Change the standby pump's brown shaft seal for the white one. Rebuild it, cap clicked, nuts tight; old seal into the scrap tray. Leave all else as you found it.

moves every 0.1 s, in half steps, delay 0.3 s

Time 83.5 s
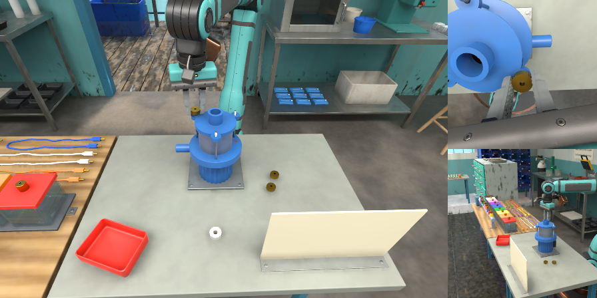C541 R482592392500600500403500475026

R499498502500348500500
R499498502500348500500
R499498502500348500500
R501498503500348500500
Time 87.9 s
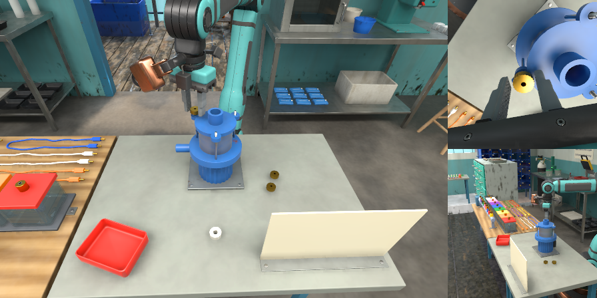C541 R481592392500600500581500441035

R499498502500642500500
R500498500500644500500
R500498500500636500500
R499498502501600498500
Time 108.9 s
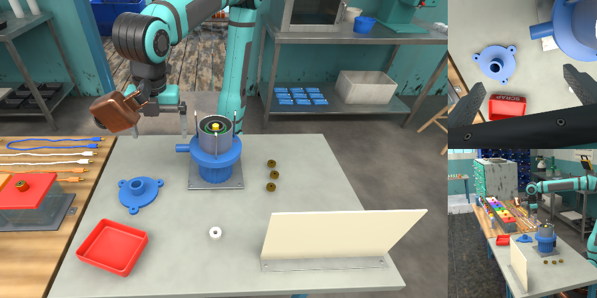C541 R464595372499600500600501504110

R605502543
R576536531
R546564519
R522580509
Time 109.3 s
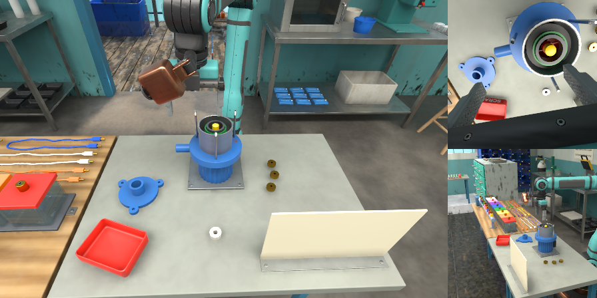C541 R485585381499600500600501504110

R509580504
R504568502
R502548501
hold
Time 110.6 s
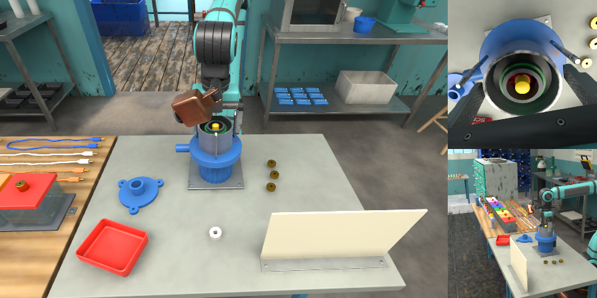C541 R496602385500600500600500504110

R501496503
R501480503
R501460503
R500436500
R500420500
R500408500
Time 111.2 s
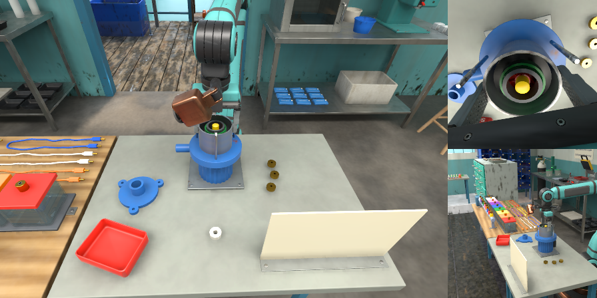C541 R496601385500600500600500504094

R499404502
R497402497
R492402488
R478414465
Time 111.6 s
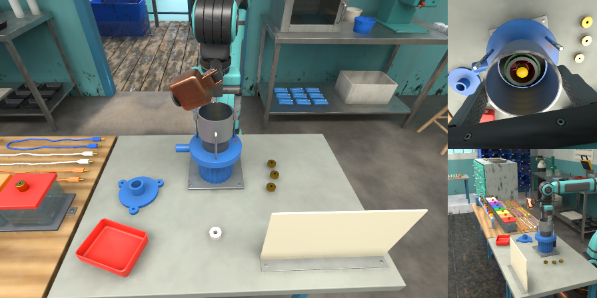C541 R496589385500600500600500504094

R462430441
R443464412
R432496392
R428534386
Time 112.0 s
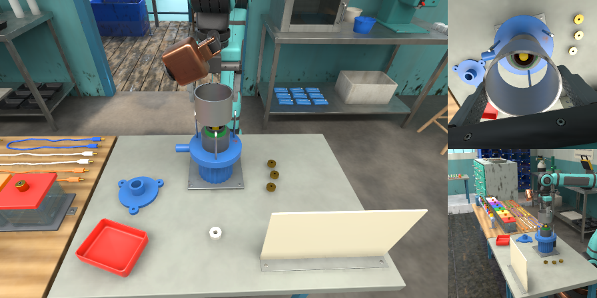C541 R494575382500600500600500504094

R431564389
R436592403
R446610415
R455626430
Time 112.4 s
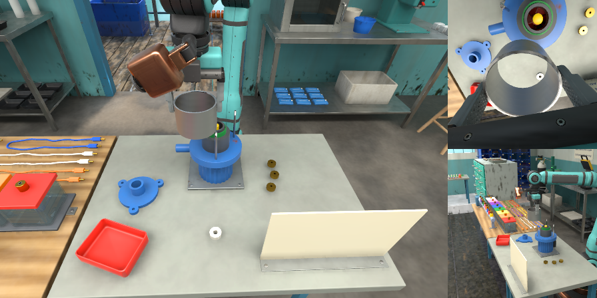C541 R484575365500600501600500504094

R463636442
R473642456
R479646468
R487642479
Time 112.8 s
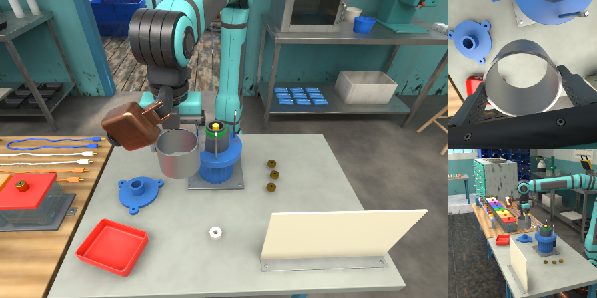C541 R475593351500600501600500504094

R491632490
R497608497
R500582500
R501556503
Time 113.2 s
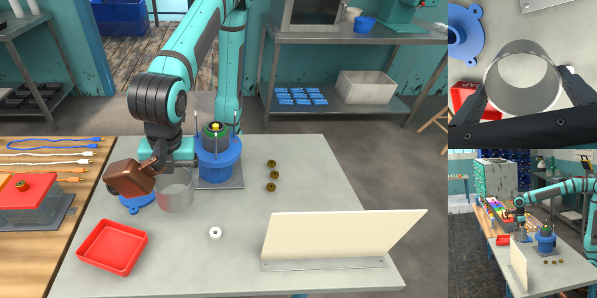C541 R471616345500600501600500504094

R501538503
R501522503
hold
hold
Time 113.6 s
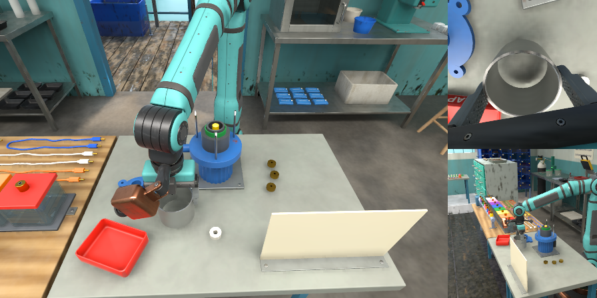C541 R471630345500600500600500504094

hold
hold
R502500501498500499516
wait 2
R499496502
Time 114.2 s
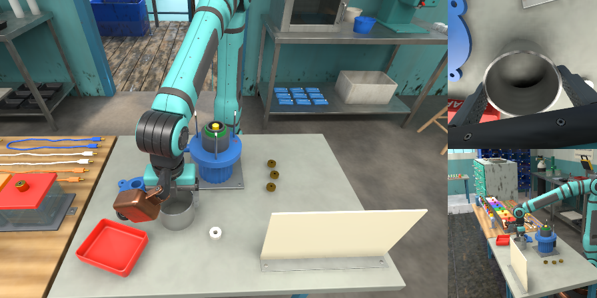C541 R471632345500600500600500504094

R499480502
R501460503
R502432505500508500500
R505408509500518500500
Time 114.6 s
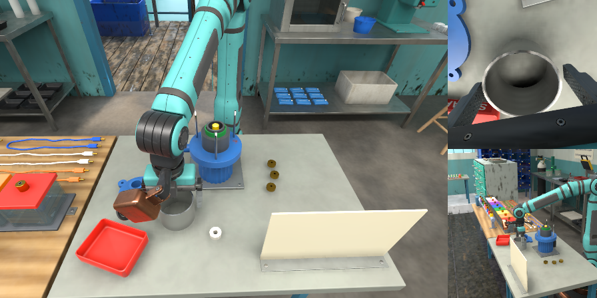C541 R471633345500600500600500504110

R514384523500534500500
R525368540500546500486
R538362561500556500500
R546364577500560500500
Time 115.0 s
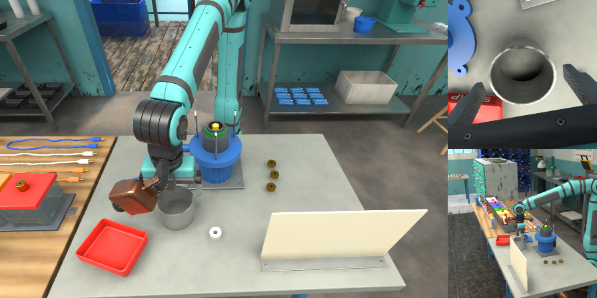C541 R471624345500600500600500501110

R555374592500562500500
R563386604502562501500
R570400613502562501500
R571416616502562501500
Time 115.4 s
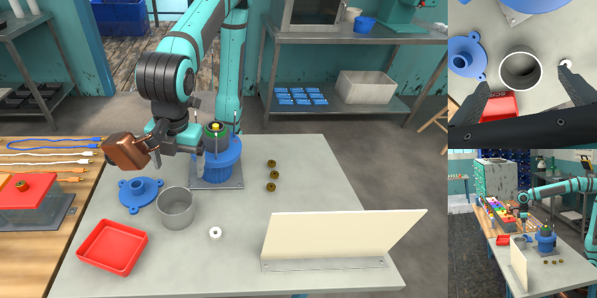C541 R476604353500600499596500474096

R568442612501556498500
R560470600501548498500
R548506578501540498500
R534538555501536498500
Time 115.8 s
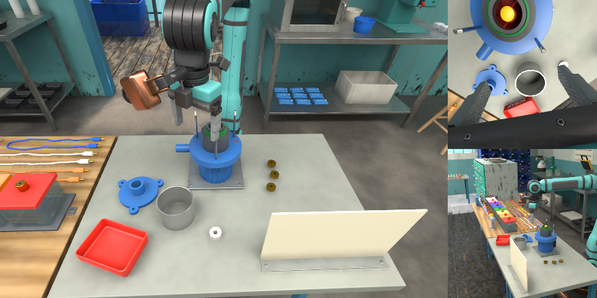C541 R486587369499600500582500443096

R519568532500534500500
R508590516500530500500
R503594508502522501500
R501590503
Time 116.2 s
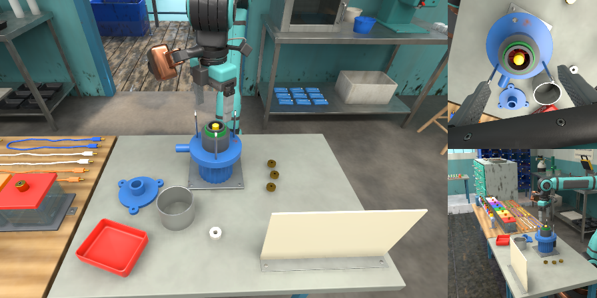C541 R495585383500600499565500424096

R499574502
R499556502
R499534502
hold
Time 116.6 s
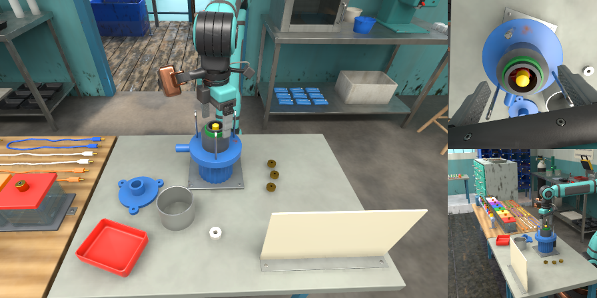C541 R496600385500600500554500416096

hold
hold
hold
R499498502498500499474
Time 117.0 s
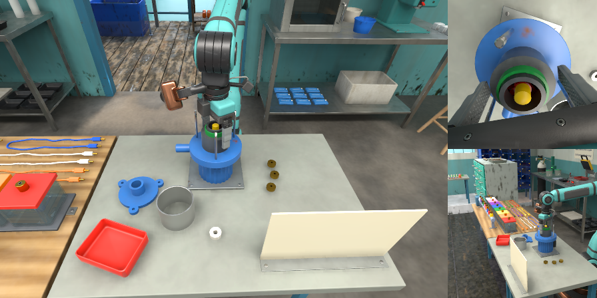C541 R496607385500600500554500416096

hold
hold
hold
R500488500
R500472500
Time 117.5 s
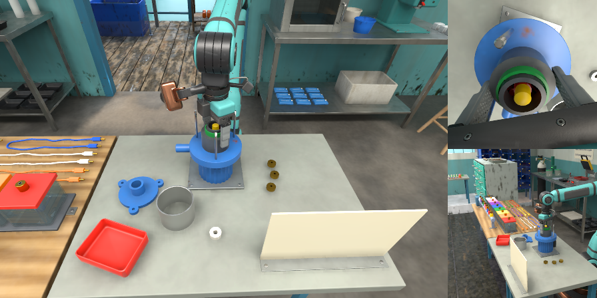C541 R496607385500600500554500416079

R500450500
R501430503
R501418503
R501412503
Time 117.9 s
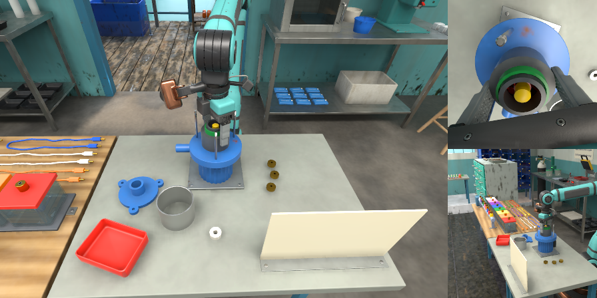C541 R496605385500600500554500416079

R497410503500496500500
R490408504500488500500
R470412509500480500500
R443422518500472500500
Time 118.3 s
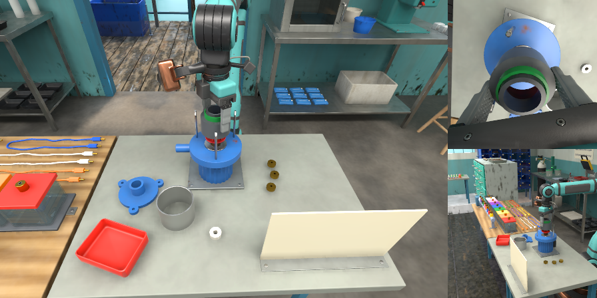C541 R496593385500600499554500416078

R411442526500466500500
R385466533500462500500
R368494537502460501500
R360518540501458503500
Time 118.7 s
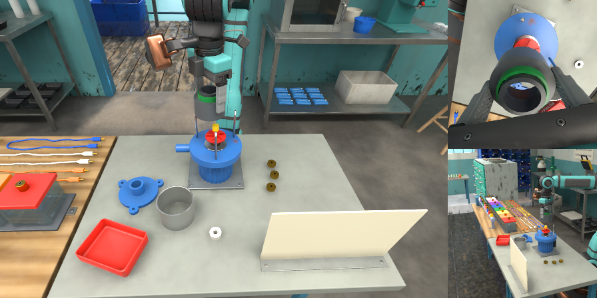C541 R490580386500600499563499422078

R360542540501456503500
R364562542499454502500
R372582538499454502500
R384598535499454502500
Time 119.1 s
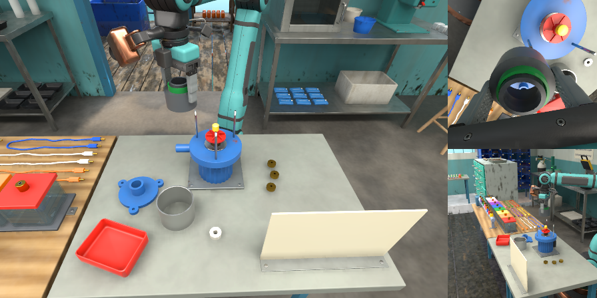C541 R471579391501600500578499438078

R396614531501454503500
R411626526501454503500
R427636524501454503500
R442644520499456502500
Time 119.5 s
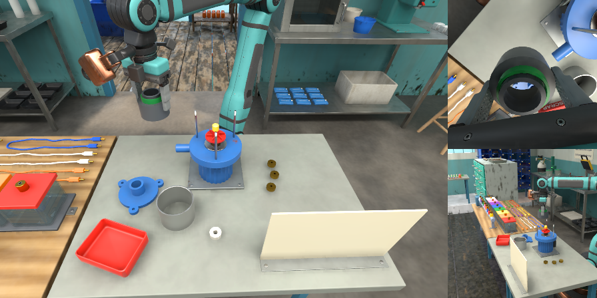C541 R451591397501600499591499459078

R457646515499456502500
R471640512499458502500
R484624508500464500500
R491596507500474500500
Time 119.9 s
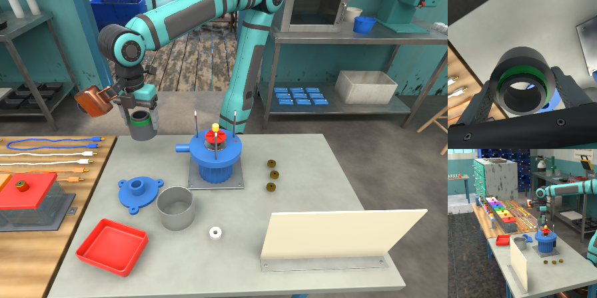C541 R439613400501600500599499483078

R496570505500484500500
R499550502
R501532503
R502518501
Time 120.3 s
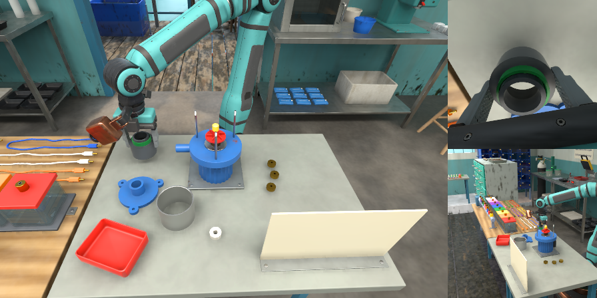C541 R436632401501600500600499502078

hold
hold
hold
R501500503500498500518
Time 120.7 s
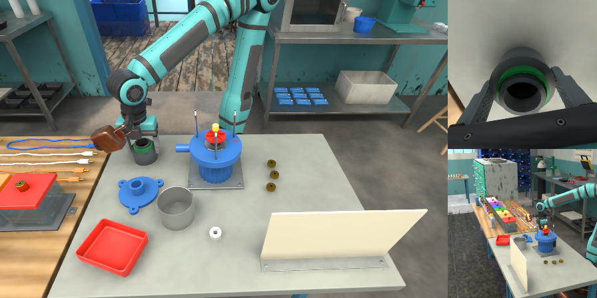C541 R436638401500600500600500504079

hold
hold
R499494502
R499480502
R500460500
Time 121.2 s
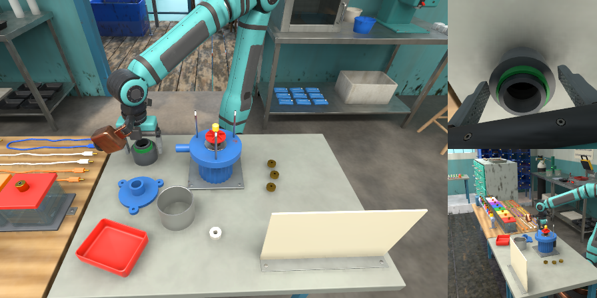C541 R436638401500600500600500505096

R502434501
R502414501
R509392499
R517374496500500500460
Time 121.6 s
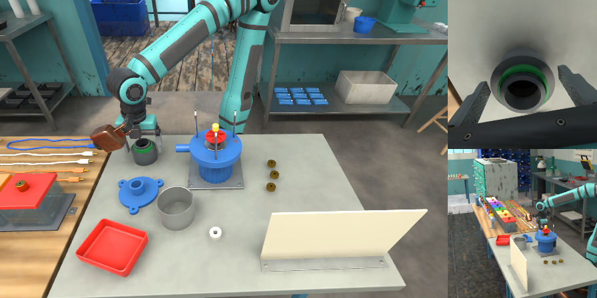C541 R436636401500600500600500505096

R536360491500500500460
R557354489498500499460
R581360481498500499460
R601372475500500500477
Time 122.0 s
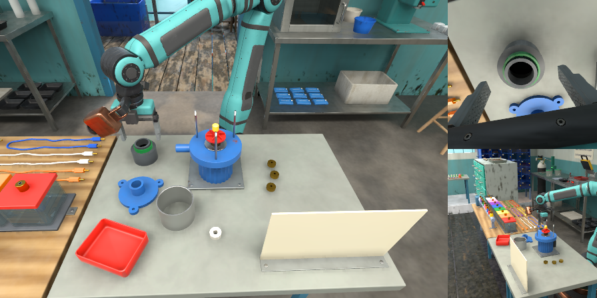C541 R437623401500600500600500505096

R621390469
R633408466
R642428465
R645446462
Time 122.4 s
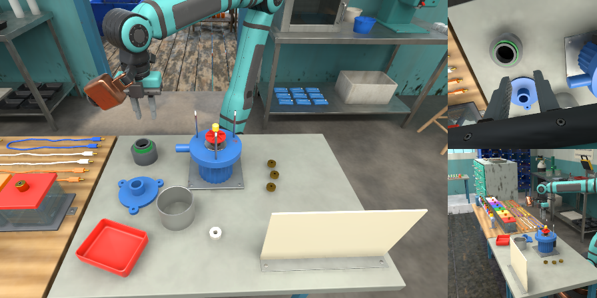C541 R448599398500600500600500505032

R647470463
R647488463
R632514468
R611538472
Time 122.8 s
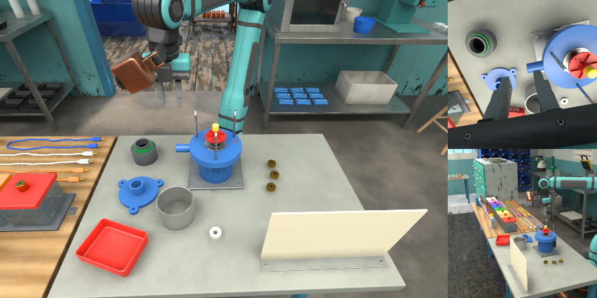C541 R469586392499600500600501505032

R576560479
R544574488
R521574496499502497500
R509564499
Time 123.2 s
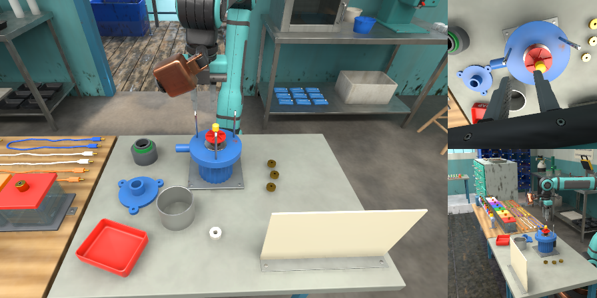C541 R490586387499600500600501505032

R504542502
R502524501
hold
hold
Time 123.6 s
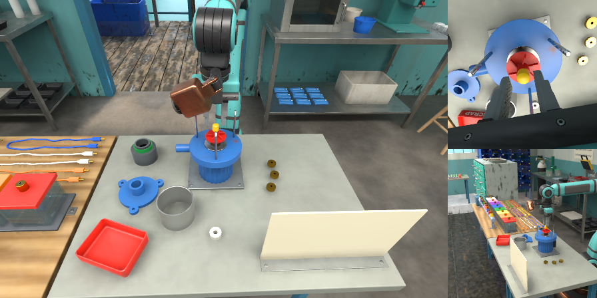C541 R495597385500600500600500504032

hold
R499498502
hold
hold
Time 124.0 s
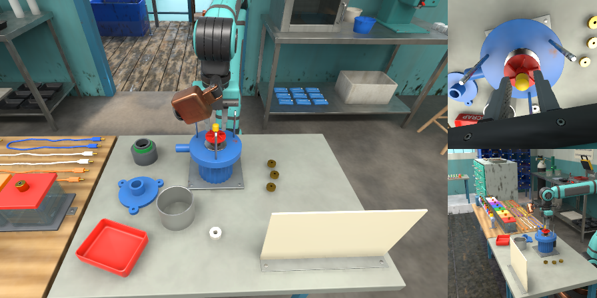C541 R496600385500600500600500504032

R499498502
hold
hold
R499498502500500500476
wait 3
R499494502
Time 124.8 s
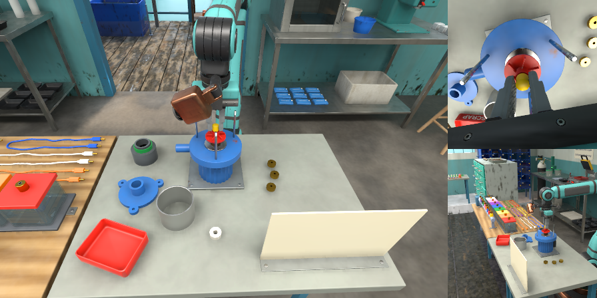C541 R496600385500600500600500504017

R499482502
R499468502
R499454502
R501446503
R510440506
R526434515
R555436529
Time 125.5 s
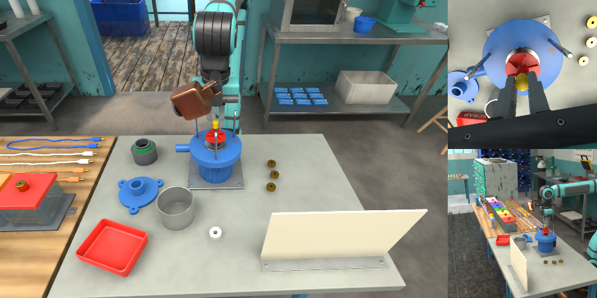C541 R496597385500600500600500504017

R582452542
R606480552
R618510559
R620544560
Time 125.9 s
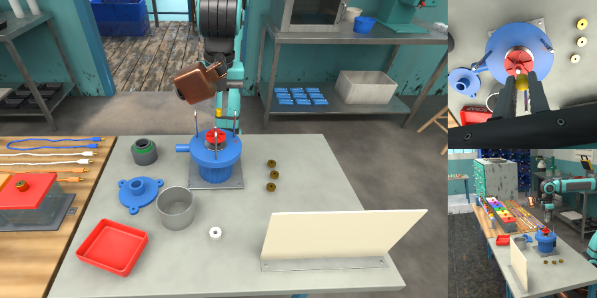C541 R498588386500600500600500504017

R613572557
R602598551
R588616545
R574630537
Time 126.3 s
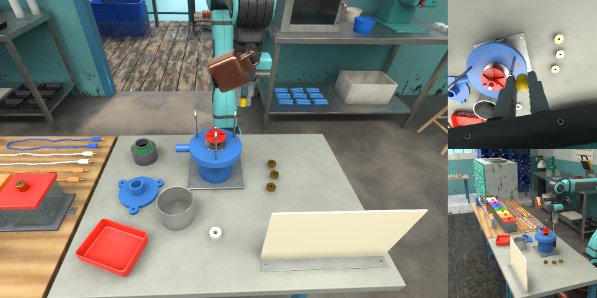C541 R516587395499600500600501504017

R561638531
R547646523
R535648519
R523644514
